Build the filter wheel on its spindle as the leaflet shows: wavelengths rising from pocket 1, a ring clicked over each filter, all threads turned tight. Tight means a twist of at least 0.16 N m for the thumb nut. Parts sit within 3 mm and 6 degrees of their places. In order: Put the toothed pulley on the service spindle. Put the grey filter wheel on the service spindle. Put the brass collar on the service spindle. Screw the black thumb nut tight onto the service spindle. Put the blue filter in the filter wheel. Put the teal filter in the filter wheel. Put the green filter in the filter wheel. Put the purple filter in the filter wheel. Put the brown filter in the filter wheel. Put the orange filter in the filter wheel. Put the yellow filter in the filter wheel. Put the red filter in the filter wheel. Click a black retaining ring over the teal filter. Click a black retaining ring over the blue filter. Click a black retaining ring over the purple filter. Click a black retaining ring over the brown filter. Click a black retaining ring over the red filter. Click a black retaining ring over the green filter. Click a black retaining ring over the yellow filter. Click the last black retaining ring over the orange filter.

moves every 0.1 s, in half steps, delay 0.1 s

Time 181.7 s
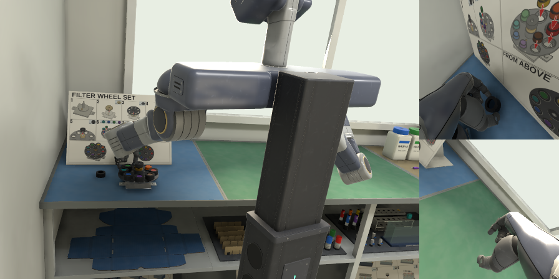C519 R593599593500600500453500588032t515515625i515579626m506544574r490540566l479539559e634606529 L433649582500600500600500504020t516478624i515429625m507457574r490459566l479461559e446594505

Lt500496500i500504500
Lt500496500i500504500
L499496496t500497499i500503499
L498478498500502500500t500492498i501508498m500500498r500500498l500499499
L498458498500506500500t501487497i502513497m500500497r500500497l501500497
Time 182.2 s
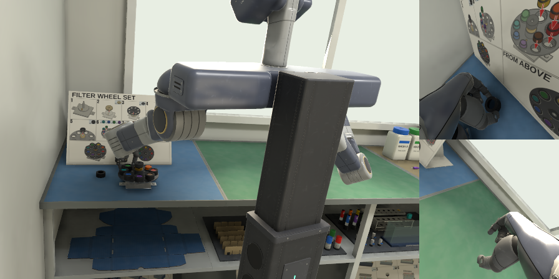C519 R593599593500600500453500588032t515515625i515579626m506544574r490540566l479539559e634606529 L433648582500600500600500504017t516476624i515431625m507457574r490459566l479461559e445593505

L503446494500522500500t501486497i502513497m500500497l501500497
L506444487500538500500t501486497i502514497m500500497r500500497l501500497e458488467
L516446476500550500500m500500497r500500497e451492452
L527450466500558500500i501514496m500500497l500500498e452500442
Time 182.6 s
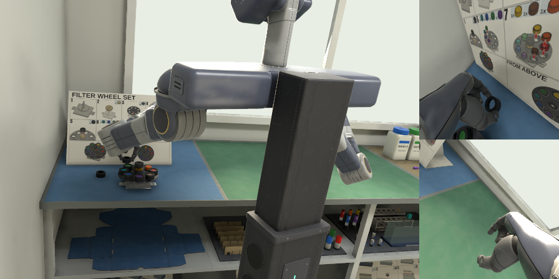C519 R593599593500600500453500588032t515515625i515579626m506544574r490540566l479539559e634606528 L434637581500600500599500483016t516475624i516433625m507457570r490460562l479461556e437591499

L539464453500560500500m500500497r500500497l500500498e459510437
L544480448500558498500e465514434
L544490450500552498500m500500497r500499497l500499498e473514437
L537496457500544500500e480512446
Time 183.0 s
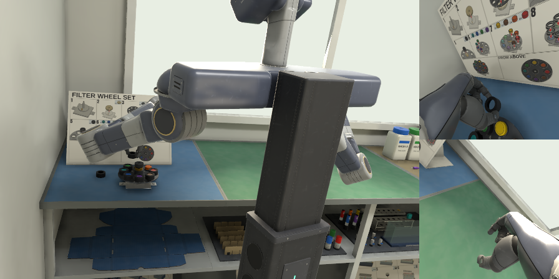C519 R593599593500600500453500588032t515515625i515579626m506544574r490540566l479539559e634606528 L442630571500600500582500443016t516476624i515433625m507457567r491460559l479461553e429594484

L525508471500532500500m500500497r499499498
L515518484498518498500m500499498r499499499l500499499
L507514493498508498500
L501504496
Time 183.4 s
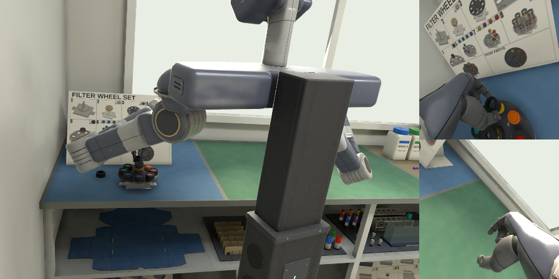C519 R593599593500600500453500588032t515515625i515579626m506544574r490540566l479539559e634606529 L447632566500600500569500427016t516476624i515433625m507456563r490458557l479459552e428596478

Lm500499499r500499499l500499499
hold
L500500498t501482495i503517495r500499500
L500506498t502470489i505527489m500500501l500500501
L500514498t503463485i506534484
